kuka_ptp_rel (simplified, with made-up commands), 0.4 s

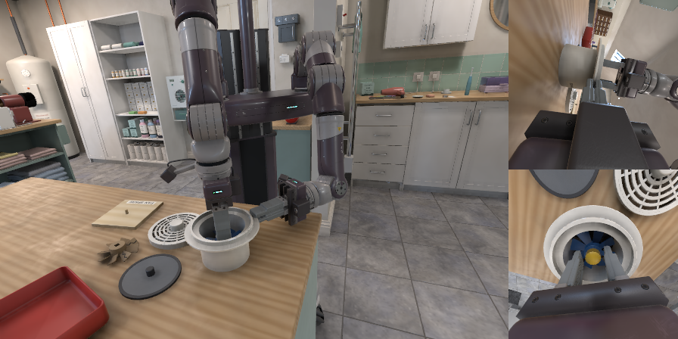R joints 11 42 35 76 1 28 -94, 482 -266 68, 1 0 -100, -99 13 -1, 40. L joints -22 80 32 52 -59 -80 104, 471 -184 72, 17 -98 -2, 1 -2 100, 4. Torso joints 769. Base. Camera 940 -335 374, -89 29 -36, 33 94 -7

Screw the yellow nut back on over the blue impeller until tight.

R: PTP_REL {A1 -0.01, A2 0.23, A3 -0.26, A4 -0.28, A5 -0.20, A6 0.79, A7 -45.98}
L: GRIP(0.3)
